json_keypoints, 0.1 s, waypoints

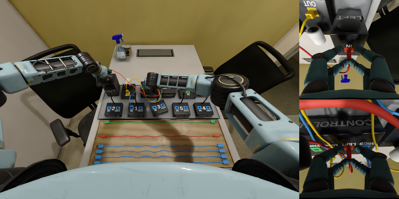R 607 -12 112, 56 2 -83, 1 100 3, 26, tips 19 -21 131, 19 21 131, -19 9 128, -19 -8 128. L 623 283 186, 49 1 -87, -4 100 -1, 26, tips 19 21 131, 19 -21 131, -19 -7 129, -19 6 129. Base. Head 0 57. Camera 124 1 684, 54 0 -84, 0 -100 0
{"right": {"points": [540.2, -13.6, 211.2, 607.0, -35.0, 111.1, 607.6, 11.4, 112.4], "thumb": [18.6, -21.4, 130.9], "index": [18.6, 21.1, 130.7], "middle": [-18.6, 9.0, 128.1], "ring": [-18.6, -7.8, 127.9]}, "left": {"points": [563.6, 281.1, 290.2, 621.8, 306.0, 185.7, 623.8, 259.8, 186.0], "thumb": [18.6, 21.0, 131.4], "index": [18.6, -21.4, 131.0], "middle": [-18.6, -6.7, 128.6], "ring": [-18.6, 6.3, 129.4]}, "base": [0.0, 0.0, 0.000], "head": [-0.002, 1.000]}

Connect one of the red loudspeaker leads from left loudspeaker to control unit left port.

{"right": {"points": [541.0, -14.4, 201.3, 606.2, -35.1, 100.0, 607.0, 11.2, 101.6], "index": [18.6, 21.2, 130.6], "middle": [-18.6, -13.9, 115.2], "ring": [-18.6, 14.8, 114.9]}, "left": {"points": [564.0, 281.1, 282.2, 621.2, 305.9, 177.1, 623.3, 259.6, 177.5], "thumb": [18.6, 20.2, 130.9], "index": [18.6, -21.1, 131.4], "middle": [-18.6, 14.7, 116.0], "ring": [-18.6, -16.0, 116.1]}, "base": [-0.5, -0.4, 0.000]}
